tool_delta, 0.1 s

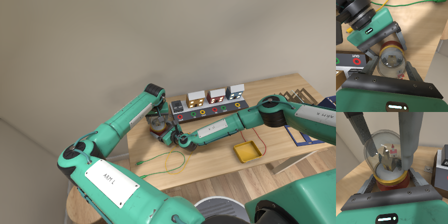R -59 796 479, -68 38 63, 68 0 73, 96. L -64 732 483, 0 100 1, -99 0 -11, 80. Base. Camera 817, -1 81 59, 100 1 0

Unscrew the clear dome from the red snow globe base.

R500501501500500500490 L500500500500500444492 B500500500
